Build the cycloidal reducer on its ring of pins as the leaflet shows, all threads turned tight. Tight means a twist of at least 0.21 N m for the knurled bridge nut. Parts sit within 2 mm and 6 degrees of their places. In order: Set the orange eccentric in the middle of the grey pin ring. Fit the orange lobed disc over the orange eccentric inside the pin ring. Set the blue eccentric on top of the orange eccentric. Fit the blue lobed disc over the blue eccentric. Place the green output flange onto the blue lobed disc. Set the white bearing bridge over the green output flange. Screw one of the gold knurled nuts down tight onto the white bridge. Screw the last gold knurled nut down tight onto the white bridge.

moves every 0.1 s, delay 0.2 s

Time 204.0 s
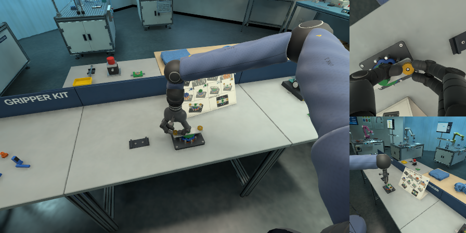C545 R495676391500600500405500532018t500478659i515518660m485520661e594552375 E487544

hold
Ri500493497
hold
Rt500511494i500495498m500490495
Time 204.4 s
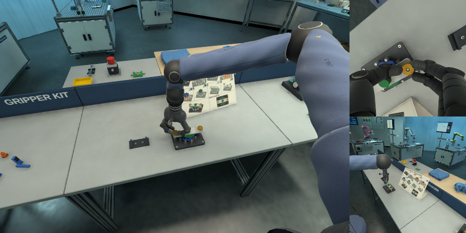C545 R495676391501600500408500539018t500478659i515517660m485520661e594553375 E487544

Rt500504498i500498499m500496498
Rt500499500i500501500m500501500
R500498501t500498500i500502500m500502500
Rt500496500i500504500m500504500
R500498500t500495500i500505500m500505500
Rt500489500i500517500m500511500
Rt500486505i500522509m500516507
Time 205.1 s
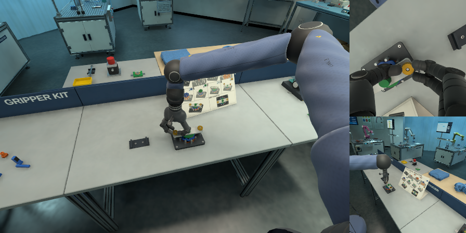C545 R495676391501600500408500539021t500476659i515517660m485522661e595553375 E487544

Rt500487508i500518509
R499497498i500509507m500510507e500496500
R499495498i500503502m500504503e500490500
R499489499t500498502e497480500
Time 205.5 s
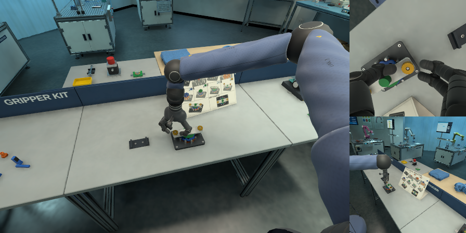C545 R496676391500600500408500540053t500462663i515538667m485536666e595553375 E487544

R499481499t500498501e499480499
R500470498501496500500t500501499e507479496
R502464496502490500500e514486494
R506467494504478500500t500501499e516490493
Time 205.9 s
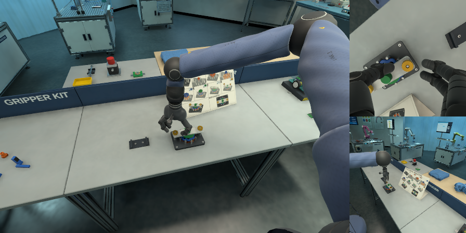C545 R495672391500600500408500540060t500458668i515541669m485541669e594546375 E487544

R508476491506468500500e518489492
R509485491508463499500t500499501e516489492
R509490491509462498500e515491492
R508491491509462497500e515493492
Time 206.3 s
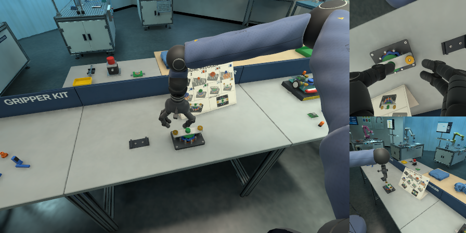C545 R498659390499600506401498511059t500459667i515541669m485541669e600539372 E487544

R509491491509462496500e517493491
R509492490509462494500e516494492
R509492490509462494500e516494491
R509491491509463493500
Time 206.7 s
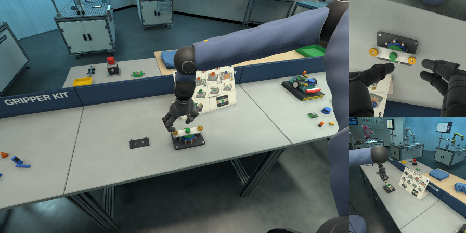C545 R502655387496598518411504456060t500458668i515541669m485541669e606535368 E487544

R509492490510464492500
R509492490510464490500
R509492490510464489500e514496492
R508492491510464489500e514495491
